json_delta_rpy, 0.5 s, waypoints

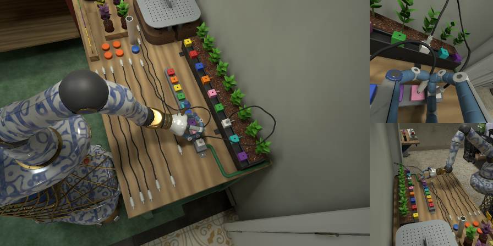R 651 -120 89, 86 -33 -38, -35 -94 1, 1, tips 0 -13 133, 2 2 133, -8 6 132. Base. Camera 379 -404 929, 23 36 -90, 93 -35 9

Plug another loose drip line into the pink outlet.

{"arm": {"position": {"x": -14.7, "y": 5.9, "z": -1.1}, "rotation": {"roll": 0.0, "pitch": 0.1, "yaw": 0.0}, "grip": 0.07, "thumb": {"thumb_x": 0.0, "thumb_y": 18.1, "thumb_z": -13.0}, "index": {"index_x": -22.0, "index_y": -14.0, "index_z": -24.0}, "middle": {"middle_x": 19.0, "middle_y": -12.1, "middle_z": -19.0}}, "base": {"forward": 0.0, "left": 0.1, "turn_left": 0.0}}
